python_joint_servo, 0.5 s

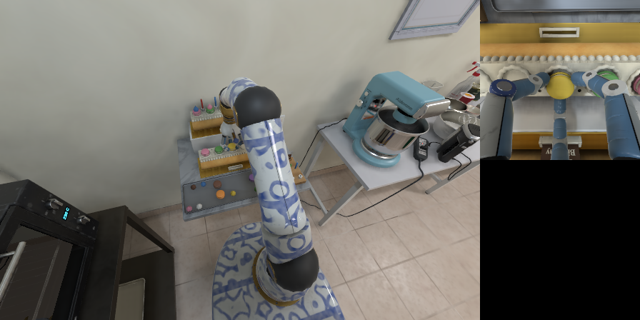R joints -6 40 -6 83 4 58 -61, 591 24 105, -1 0 -100, 50 87 -1, 33, tips 0 -24 146, 21 13 147, -22 13 146. Torso joints 525. Base. Head -14 51. Camera 14 132 724, 61 -16 -78, -25 -97 0
arm.servo_j([-0.113, 0.692, -0.102, 1.455, 0.076, 1.007, -1.060])
arm.gripper.move(0.033)
arm.move_thumb(0.000, -0.024, 0.146)
arm.move_index(0.021, 0.013, 0.147)
arm.move_middle(-0.022, 0.013, 0.146)
torso.move(0.525)
base.move(0.000, 0.000, 0.000)
head.move(-0.251, 0.892)

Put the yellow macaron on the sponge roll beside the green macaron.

arm.servo_j([-0.112, 0.694, -0.102, 1.460, 0.076, 0.999, -1.061])
arm.gripper.move(0.036)
arm.move_thumb(0.000, -0.026, 0.147)
arm.move_index(0.023, 0.014, 0.147)
arm.move_middle(-0.024, 0.013, 0.146)
head.move(-0.248, 0.891)
